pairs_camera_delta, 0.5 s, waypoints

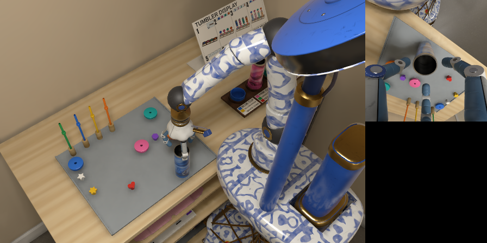R -5 87 1262, 1 61 79, -74 54 -41, 68, tips 0 -42 147, 36 21 147, -36 21 147. Base. Camera 2084, -2 -62 -79

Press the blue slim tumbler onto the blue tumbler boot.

position x=+2 y=+25 z=+36 rotation rx=-0.1 ry=-0.1 rz=+0.0 grip=+1 index index_x=+0 index_y=+0 index_z=+0 middle middle_x=+0 middle_y=+0 middle_z=+1 | base forward=+0 left=+0 turn_left=+0.0
